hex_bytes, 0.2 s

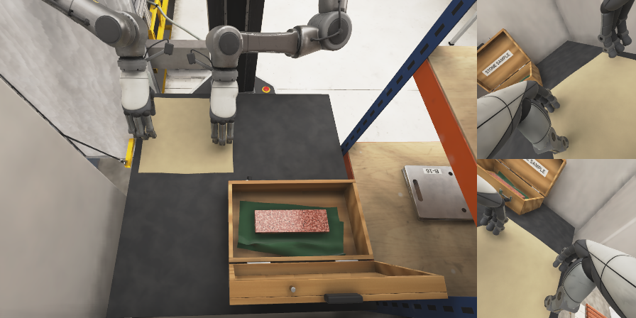R -219 618 418, 0 100 -2, 2 -2 -100, 60, tips 12 13 134, 25 89 136, 6 89 136, -11 89 131. L -33 647 422, -1 100 -2, -1 2 100, 59, tips 12 -13 134, 25 -89 135, 6 -89 135, -11 -89 131. Base. Camera 1473, 3 89 45, 100 -3 0

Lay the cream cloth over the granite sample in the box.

7F97F18F78008008006D18008008008008008008008008008008008008008008008008008006DC800800800800800800800800800800800800800800800
